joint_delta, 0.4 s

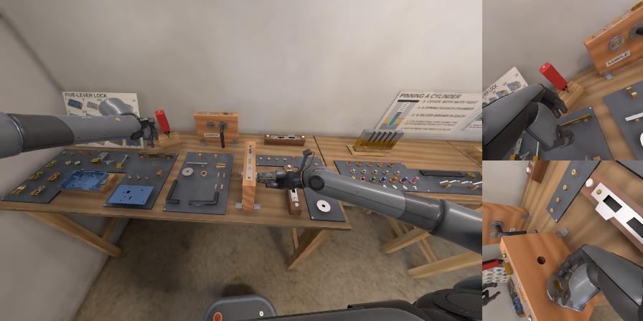R joints 24 74 -48 121 98 -23 109, 525 -115 117, 13 99 2, 46 -5 -89, 29, tips 14 21 124, 25 64 124, 6 69 124, -14 43 56. L joints 95 67 -115 84 78 -34 56, 725 340 166, 0 0 -100, -99 -12 0, 35, tips 17 -21 124, 26 -72 125, 6 -73 124, -13 -40 67. Torso joints 703. Base. Camera 130 -12 611, 70 -5 -71, -7 -100 0

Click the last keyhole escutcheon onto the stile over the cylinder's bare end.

R512488488503478502520485t505520496i500493499m500495499r500500500 L496500501493509505489501t500499500i500499500m500500500r500499500 B500500500
